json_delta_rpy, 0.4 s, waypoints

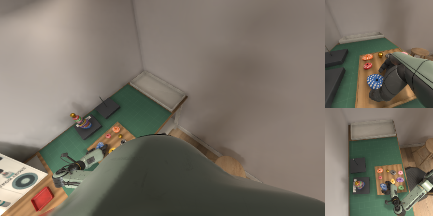R 366 415 33, 62 13 -78, 21 -98 0, 44, tips 20 12 149, 19 99 150, 8 52 90, -13 48 80. Base. Camera 99 -9 900, 53 -7 -84, -13 -99 0

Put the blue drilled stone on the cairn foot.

{"arm": {"position": {"x": 0.5, "y": 0.1, "z": -6.8}, "grip": 0.38, "thumb": {"thumb_x": 0.3, "thumb_y": -0.3, "thumb_z": -0.1}, "index": {"index_x": -0.3, "index_y": -0.1, "index_z": 0.0}, "middle": {"middle_x": 0.0, "middle_y": 0.3, "middle_z": -0.6}, "ring": {"ring_x": 0.2, "ring_y": 0.0, "ring_z": 0.4}}, "base": {"forward": 0.7, "left": 0.0, "turn_left": 0.1}}
